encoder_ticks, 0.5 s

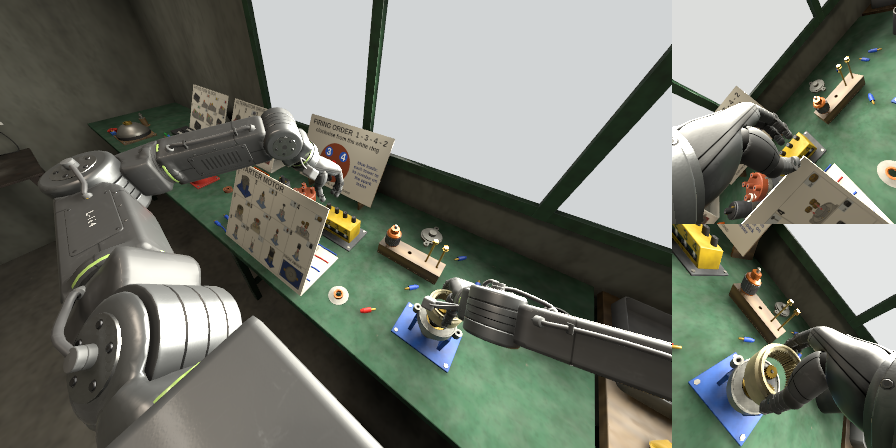R joints 91 24 -110 119 42 -71 95, 451 7 175, 0 0 -100, 97 26 0, 73, tips 12 -2 104, 20 84 105, 5 84 105, -8 36 47, -18 35 43. L joints 125 90 -116 122 80 -63 25, 454 358 316, 0 0 -100, -98 17 0, 25, tips 13 -21 104, 20 -58 105, 5 -58 105, -8 -34 56, -18 -33 50. Torso joints 750. Base. Camera 116 54 663, 55 45 -71, 64 -77 0
3084,2321,793,3406,2520,1243,3124,73,12,-2,104,20,84,105,5,84,105,-8,36,47,-18,35,43,3468,3070,727,3438,2955,1328,2337,25,13,-21,104,20,-58,105,5,-58,105,-8,-34,56,-18,-33,50,750,0,0,2048

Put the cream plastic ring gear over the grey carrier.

3103,2293,748,3398,2511,1250,3157,58,13,32,102,19,65,107,5,67,105,-8,35,47,-18,35,43,3468,3069,728,3438,2956,1328,2337,25,13,-20,104,20,-58,105,5,-58,105,-8,-34,56,-17,-33,49,750,0,0,2048
